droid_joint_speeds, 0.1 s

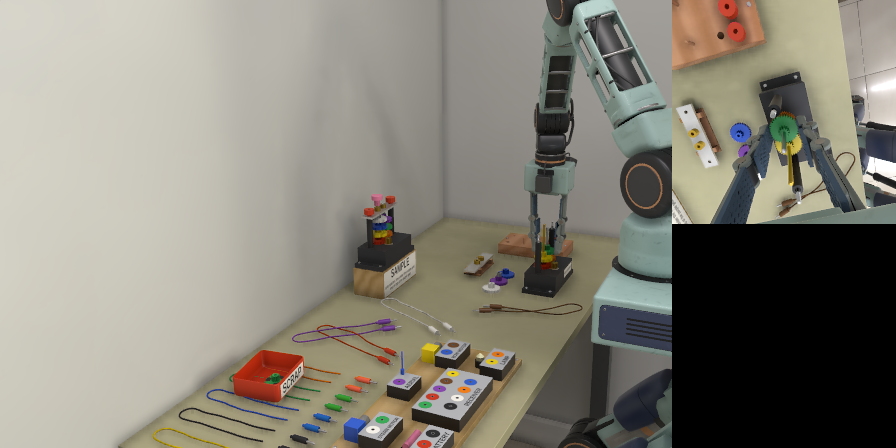R joints 32 34 -24 113 21 37 22, 313 -349 755, 0 -1 -100, -100 1 0, 35. Torso joints 236. Base. Camera -141 1310 1358, 49 -82 -31, -86 -50 -5

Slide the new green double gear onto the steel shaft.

[0.00, 0.00, 0.00, 0.01, 0.00, -0.01, -0.01, 0.67, 0.000, 0.000, 0.000, 0.00]
